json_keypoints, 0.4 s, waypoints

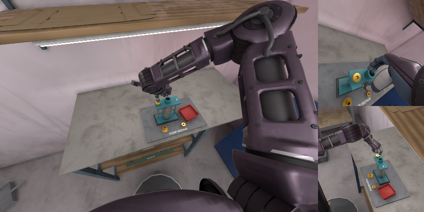R 485 -63 1132, 0 0 -100, 80 -60 0, 33, tips 12 16 104, 20 62 105, 5 62 105, -9 34 56, -18 33 50. Base. Head -7 52. Camera 126 -10 1522, 62 -7 -78, -12 -99 0
{"arm": {"points": [484.3, -62.7, 1252.4, 463.3, -47.3, 1132.3, 505.9, -78.9, 1132.5], "thumb": [12.0, 16.4, 104.2], "index": [20.0, 62.0, 105.2], "middle": [5.2, 61.9, 104.8], "ring": [-8.5, 34.0, 55.7], "little": [-18.1, 33.0, 50.3]}, "base": [0.0, 0.0, 0.000], "head": [-0.122, 0.901]}

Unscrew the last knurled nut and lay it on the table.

{"arm": {"points": [491.3, -46.5, 1213.3, 472.9, -27.6, 1093.3, 509.6, -65.9, 1093.4], "thumb": [12.2, 16.3, 104.2], "index": [20.0, 62.1, 104.9], "ring": [-8.6, 34.1, 55.7], "little": [-17.8, 33.0, 50.4]}}
